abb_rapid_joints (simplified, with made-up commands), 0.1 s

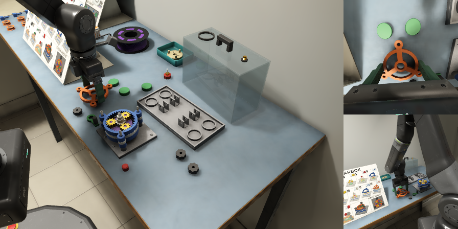R joints -41 33 110 0 36 20, 382 191 31, 0 0 -100, 36 -93 0, 87. Torso joints 458. Base. Camera 407 -542 567, 22 70 -68, 95 -31 -1
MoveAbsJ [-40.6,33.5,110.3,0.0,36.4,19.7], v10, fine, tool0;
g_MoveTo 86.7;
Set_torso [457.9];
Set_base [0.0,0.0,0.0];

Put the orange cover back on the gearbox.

MoveAbsJ [-39.7,27.5,108.9,0.0,43.7,18.8], v300, fine, tool0;
g_MoveTo 77.1;
Set_base [-0.1,0.0,0.0];
